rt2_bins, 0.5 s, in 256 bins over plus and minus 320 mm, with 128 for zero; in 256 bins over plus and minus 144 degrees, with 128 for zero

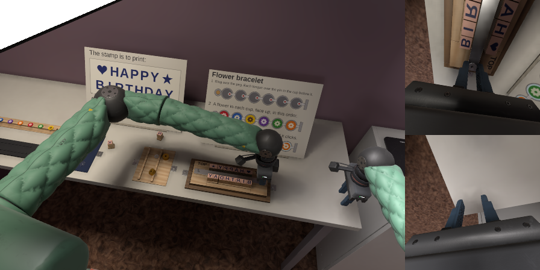R 599 -664 876, 0 0 -100, 100 7 0, 36. L 614 -393 846, 1 -11 -99, 100 7 0, 17. Camera 58 -281 1724, 62 13 -78, 24 -97 3

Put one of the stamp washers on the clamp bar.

0 128 128 128 128 128 128 171 128 128 127 128 128 128 186
